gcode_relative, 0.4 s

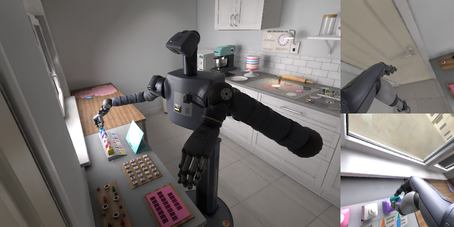R 257 -735 156, 0 0 -100, 55 -84 0, 5, tips 15 32 125, 16 59 126, 7 45 63, -10 43 56, -22 42 51. L 465 324 474, 0 0 -100, -100 0 0, 96, tips 15 12 123, 21 -106 124, 4 -106 125, -13 -107 122, -28 -104 102. Base. Camera 809 578 860, -64 -63 -44, -67 74 -7

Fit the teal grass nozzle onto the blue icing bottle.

T1 G91 G1 X-38.0 Y-75.1 Z0.8 A-0.1 B-0.1 C-14.7 S0.0
